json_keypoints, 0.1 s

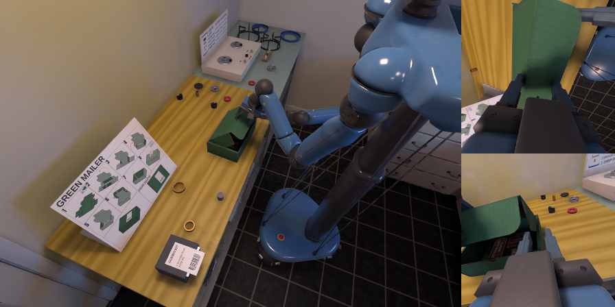R 441 -138 127, 98 -1 -22, -3 -100 -6, 29. L 480 7 188, 34 0 -94, -94 2 -34, 61. Base. Camera 224 821 1003, 22 -58 -79, -92 -39 3
{"right": {"points": [324.2, -136.4, 153.6, 441.8, -113.3, 128.4, 440.6, -162.3, 125.6]}, "left": {"points": [438.5, 7.0, 300.5, 441.6, 8.2, 173.9, 517.4, 6.6, 201.5]}, "base": [0.0, 0.0, 0.000]}

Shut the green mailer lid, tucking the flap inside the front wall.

{"right": {"points": [323.7, -152.5, 162.5, 438.1, -124.4, 128.9, 438.8, -173.5, 126.3]}, "left": {"points": [438.3, 7.3, 300.0, 441.5, 8.5, 173.6, 516.9, 6.9, 200.9]}, "base": [0.0, 0.2, 0.000]}
